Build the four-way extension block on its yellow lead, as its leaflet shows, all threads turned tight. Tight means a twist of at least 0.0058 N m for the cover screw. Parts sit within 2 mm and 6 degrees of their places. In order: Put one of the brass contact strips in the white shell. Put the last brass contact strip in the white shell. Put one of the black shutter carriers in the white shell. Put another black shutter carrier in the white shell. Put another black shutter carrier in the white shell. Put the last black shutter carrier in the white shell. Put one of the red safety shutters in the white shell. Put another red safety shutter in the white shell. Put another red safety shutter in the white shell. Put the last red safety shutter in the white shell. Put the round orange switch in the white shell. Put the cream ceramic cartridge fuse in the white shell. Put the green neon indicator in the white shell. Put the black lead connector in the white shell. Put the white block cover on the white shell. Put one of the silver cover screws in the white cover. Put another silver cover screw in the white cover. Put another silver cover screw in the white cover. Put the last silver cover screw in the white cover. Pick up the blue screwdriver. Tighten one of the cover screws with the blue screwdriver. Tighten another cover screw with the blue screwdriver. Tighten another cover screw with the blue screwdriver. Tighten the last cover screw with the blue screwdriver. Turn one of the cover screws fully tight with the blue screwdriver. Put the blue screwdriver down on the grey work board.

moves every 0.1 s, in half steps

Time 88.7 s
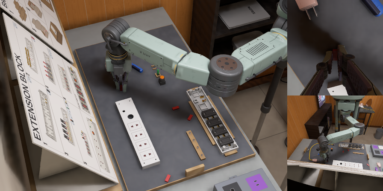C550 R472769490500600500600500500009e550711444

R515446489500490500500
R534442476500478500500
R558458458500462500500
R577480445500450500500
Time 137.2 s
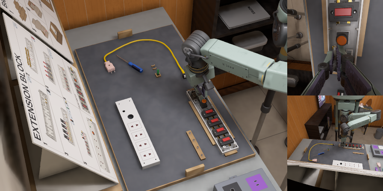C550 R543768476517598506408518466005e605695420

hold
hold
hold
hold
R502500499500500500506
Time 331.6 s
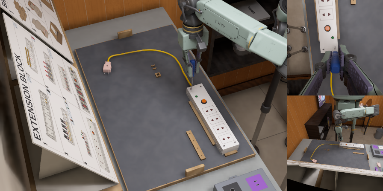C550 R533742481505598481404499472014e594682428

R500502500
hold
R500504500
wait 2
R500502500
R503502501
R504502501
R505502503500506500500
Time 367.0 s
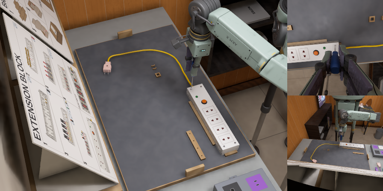C550 R533741480493600500485499599014e601699419

R499504503502620499500e507510496
R499504503502622499500e503508497
R501504502502622499500e499514496
R501504504503620501500e497508499
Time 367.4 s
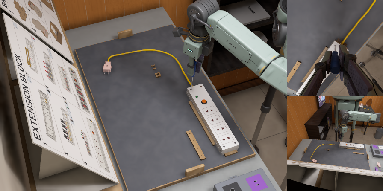C550 R533741480496600505566499575014e601701419

R501504502502620499500e496502499
R501504502502618499500e494502500
R503504501500620500500e491492505
R503504501500620500500e492484507
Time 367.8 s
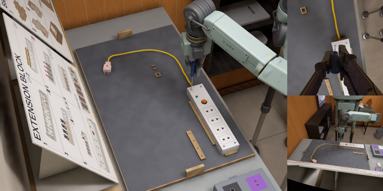C550 R533741481500600506600500500013e600701419

R503504501499620498500e489490504
R502504499499620498500e484488508
R502504499499620498500e490480508
R502504499499620498500e487492504
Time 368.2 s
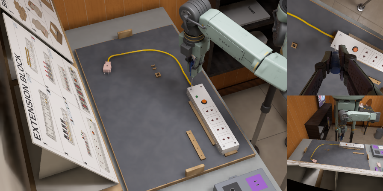C550 R534741481505600504565499424013e598698421

R502504499499618498500e485490507
R501504497499620498500e494484506
R501504497500618500500e493494504
R501504497500610500500
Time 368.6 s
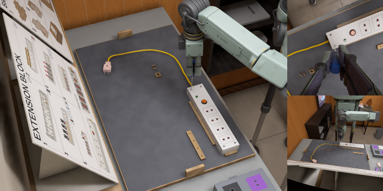C550 R534741480506600498487499401013e596696421

R499504498499574498500
hold
R499504498500506500500
hold
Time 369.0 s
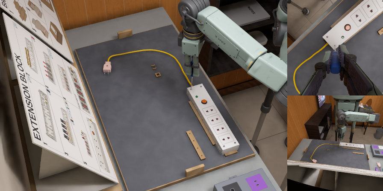C550 R534741480506600497464499407013e594699421

hold
R500498500498490501500
R500494500500478500500
R502492499500446500500e518468504
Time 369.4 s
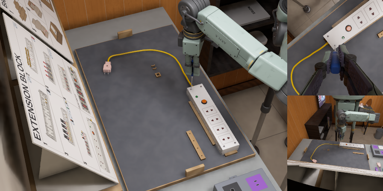C550 R534740480506600498475499403013e594699421

R502494499500414500500e528456508
R500498500500390500500
R499500503500382500500
R498500501500376500500e527474506
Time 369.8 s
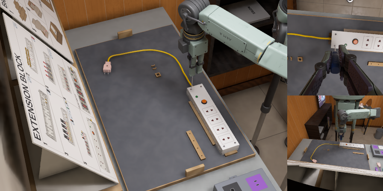C550 R534740481506600502552499414013e600689423

R498498501501374502500e518502496
R498500501501376502500e513512494
R498500501500376500500e518502496
R500500500500376500500e516504497
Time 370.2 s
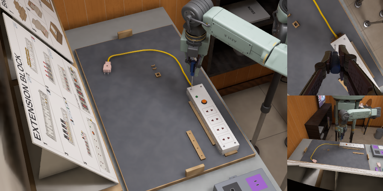C550 R533740481502600506599499486013e604689423

R500500500500374500500e519494500
R500500500500378500500e515490501
R500500500500378500500e511496501
R498500501500380500500e509494501
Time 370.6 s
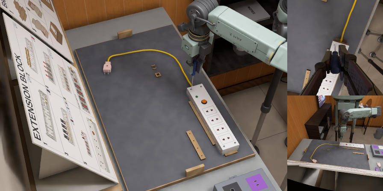C550 R533740481496600505574499568013e607688423

R497500499500382500500e506496500
R499500498500382500500e498500501
R500500500500382500500e492508496
R499500498500382500500e490500501
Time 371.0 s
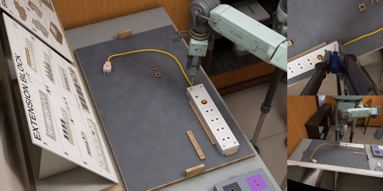C550 R533740480494600501498499600013e607688423

R499500498500380500500e489494504
R500500500500378500500e486498502
R500500500500378500500e481506500
R499500498500386500500e478512499
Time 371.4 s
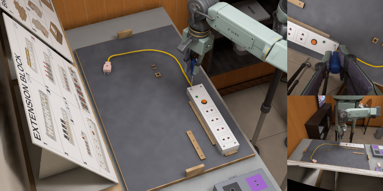C550 R533740480495600496423499563013e604688423

R499502498500404500500e483506499
R502504499500438500500
R500506500500470500500
R502504499
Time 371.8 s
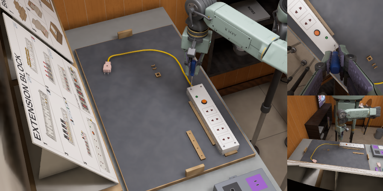C550 R533741480497600494405499530013e602688423

R502502499
R504502499500500500500
R506502498
R504502499500522500500
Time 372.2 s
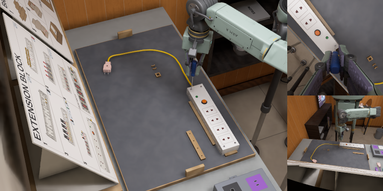C550 R534741480497600494405499531014e603688423

R500502500500560500500
R496502501499592498500e489538487
R494504502499612498500
R496504501500622500500
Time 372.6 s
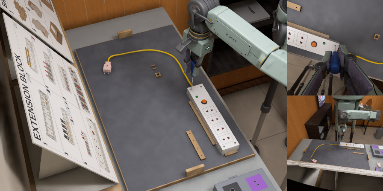C550 R533741480495600497445500584014e601695421

R499504503500624500500e496542489
R499504503500626500500e499536490
R499504503502626499500e503520495
R499504503502626499500e503516495
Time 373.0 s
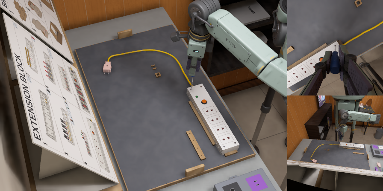C550 R533741480494600502532500595014e600703419

R501504502502624499500e501510497
R501504502502624499500e504498499
R501504502502624499500e501492502
R501504502502626499500e497490503
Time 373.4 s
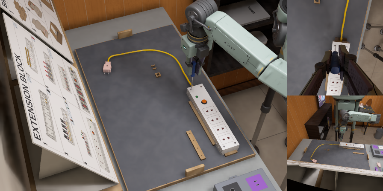C550 R533741480498600506594500534014e600702419

R503504501500626500500e493490504
R503504501500624500500e494482506
R503504501499626498500e489484506
R502504499499624498500e485492505
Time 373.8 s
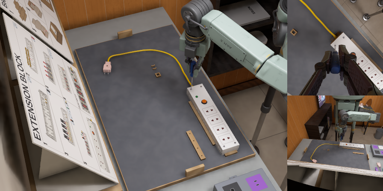C550 R534741481503600505585500448014e599699420

R502504499499624498500e487488506
R502504499499624498500e492482507
R502504499499624498500e489488506
R501504497499624498500e493488504
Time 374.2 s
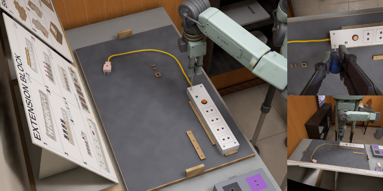C550 R534741480506600500513499401014e596697421

R501504497500626500500
R501504497500596500500e483522499
R500504500499546498500
hold
